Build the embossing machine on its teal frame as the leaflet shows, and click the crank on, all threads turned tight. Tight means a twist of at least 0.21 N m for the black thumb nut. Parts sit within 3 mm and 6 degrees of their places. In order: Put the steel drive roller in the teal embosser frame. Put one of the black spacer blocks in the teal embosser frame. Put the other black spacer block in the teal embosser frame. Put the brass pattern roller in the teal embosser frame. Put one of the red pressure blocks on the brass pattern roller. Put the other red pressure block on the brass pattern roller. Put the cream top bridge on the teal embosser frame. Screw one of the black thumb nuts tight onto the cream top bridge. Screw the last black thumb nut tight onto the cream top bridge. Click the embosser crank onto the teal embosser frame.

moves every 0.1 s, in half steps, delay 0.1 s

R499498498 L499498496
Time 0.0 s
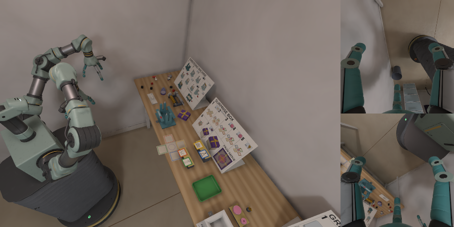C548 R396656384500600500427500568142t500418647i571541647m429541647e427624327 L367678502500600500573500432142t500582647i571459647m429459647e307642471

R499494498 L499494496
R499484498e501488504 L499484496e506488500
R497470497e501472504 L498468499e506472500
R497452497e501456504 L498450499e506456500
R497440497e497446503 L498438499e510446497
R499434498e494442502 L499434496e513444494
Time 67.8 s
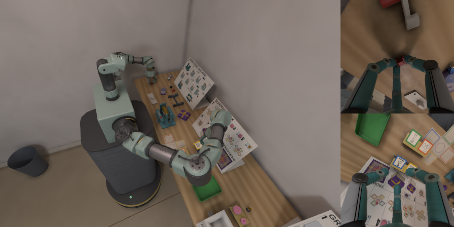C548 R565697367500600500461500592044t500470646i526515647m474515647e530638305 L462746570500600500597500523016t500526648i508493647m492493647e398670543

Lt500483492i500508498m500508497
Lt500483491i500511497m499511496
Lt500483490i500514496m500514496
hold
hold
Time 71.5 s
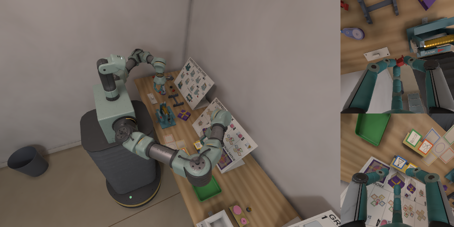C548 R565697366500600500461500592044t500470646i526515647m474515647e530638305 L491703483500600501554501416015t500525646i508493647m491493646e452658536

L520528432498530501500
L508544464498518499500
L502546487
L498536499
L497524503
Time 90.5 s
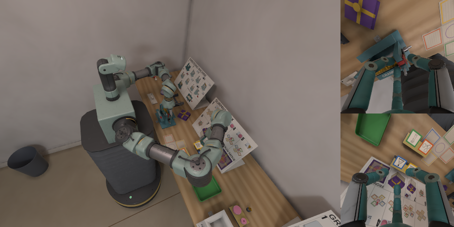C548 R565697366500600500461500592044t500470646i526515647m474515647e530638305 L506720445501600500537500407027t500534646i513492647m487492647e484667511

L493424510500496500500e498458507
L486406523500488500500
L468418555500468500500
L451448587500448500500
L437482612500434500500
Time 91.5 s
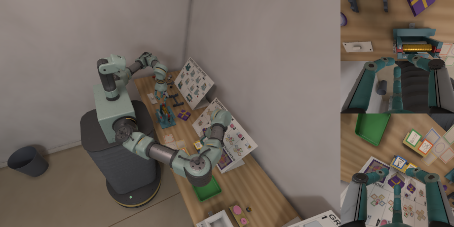C548 R565697366500600500461500592044t500470646i526515647m474515647e530638305 L490705473501600500582499443027t500534646i513492647m487492647e457661533

L431512620500428500500
L431514620500426500500
L433516620500426500500
L436524615500428500500
L442542600501434502500
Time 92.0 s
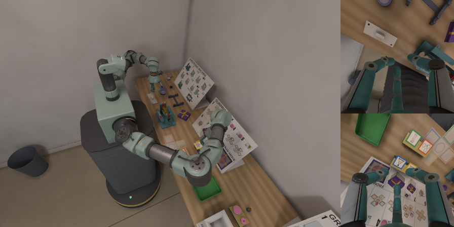C548 R565697366500600500461500592044t500470646i526515647m474515647e530638305 L476708499501600500600499494027t500534646i513492647m487492647e424665544

L453562582501442502500
L470584553502456501500
L485594527502468499500
L493594506502478499500
L498584499500484500500
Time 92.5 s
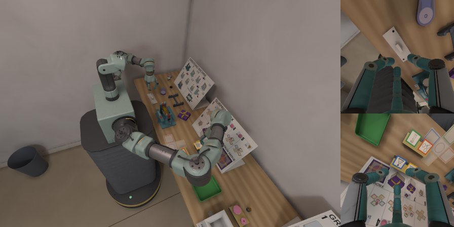C548 R565697366500600500461500592044t500470646i526515647m474515647e530638305 L467724516500600500593500536027t500534646i513492647m487492647e402669543

L497556497
hold
hold
hold
hold
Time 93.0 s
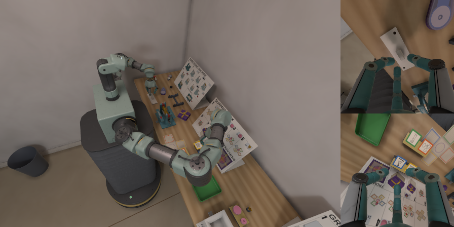C548 R565697366500600500461500592044t500470646i526515647m474515647e530638305 L467734516500600500591501541027t500534646i513492647m487492647e402672543

hold
hold
L501498498
hold
hold
hold
Li502499500m498499500
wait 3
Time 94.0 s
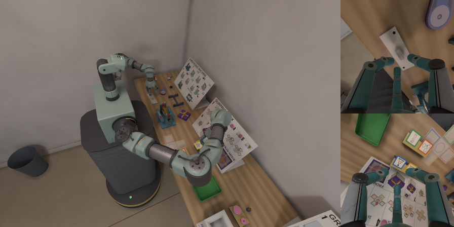C548 R565697366500600500461500592044t500470646i526515647m474515647e530638305 L467734516500600500591500541030t500534646i515491647m485491647e403672543

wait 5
L498522499501500498500
L497548497
L497564497
L499560498
L499538498
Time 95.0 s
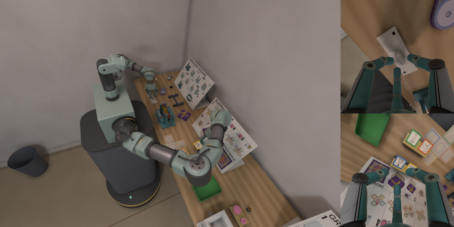C548 R565697366500600500461500592044t500470646i526515647m474515647e530638305 L467743515500600500591500541030t500534646i515491647m485491647e403675543

hold
L498502499
hold
hold
Lt500485502
Lt500487502
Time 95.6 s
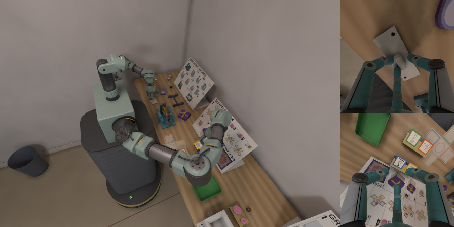C548 R565697366500600500461500592044t500470646i526515647m474515647e530638305 L467745515501600500591499541028t500531647i515491647m485491647e403676543

Lt500484501
Lt500488498
Lt500483496
Lt500480493
Lt500478491i500503499m501503499
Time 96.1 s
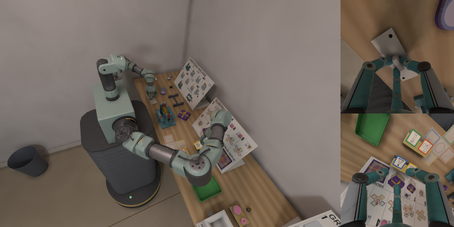C548 R565697366500600500461500592044t500470646i526515647m474515647e530638305 L467745516501600500591499541019t500513648i515488647m485488647e403676543

Lt500478489i500507498m501507498
Lt500481488i499513497m501513497
Lt500483487i499519496m501519496
Lt500486488i497520496m503520496
hold
